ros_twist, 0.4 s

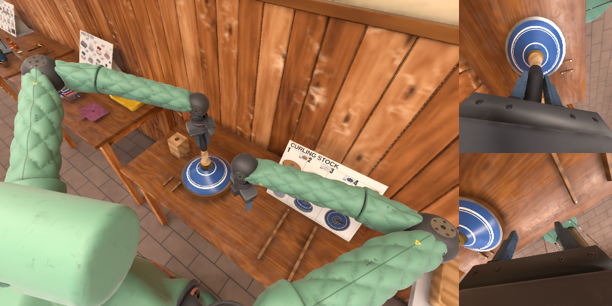R 505 -135 232, 0 0 -100, -63 -78 0, 75. L 678 112 284, -1 0 -100, -70 71 1, 31. Base. Camera 91 -251 1015, 60 24 -76, 37 -93 -1

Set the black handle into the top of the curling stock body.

right_twist: {linear: {x: -0.002, y: 0.000, z: 0.001}, angular: {x: 0.00, y: 0.00, z: 0.00}}
right_gripper: {position: 0.075}
left_twist: {linear: {x: -0.002, y: -0.001, z: -0.024}, angular: {x: 0.00, y: 0.00, z: 0.00}}
left_gripper: {position: 0.015}
cmd_vel: {linear: {x: 0.000, y: 0.000}, angular: {z: 0.000}}
